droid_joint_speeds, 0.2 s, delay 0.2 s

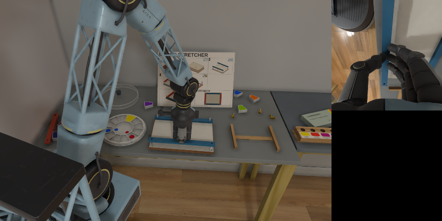R joints 8 21 -11 131 8 28 -43, 512 -141 80, 1 0 -100, 95 30 1, 1, tips 0 -13 176, 30 11 179, 0 11 179, -30 11 179. Torso joints 448. Base. Camera -247 -398 864, 72 32 -62, 40 -92 0

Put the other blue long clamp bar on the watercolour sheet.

[0.01, 0.02, 0.01, 0.00, 0.01, -0.02, -0.01, 1.00, 0.000, 0.000, 0.000, 0.000, 0.000, 0.000, 0.000, 0.000, 0.000, 0.000, 0.000, 0.000, 0.000, 0.000, 0.000, 0.00]
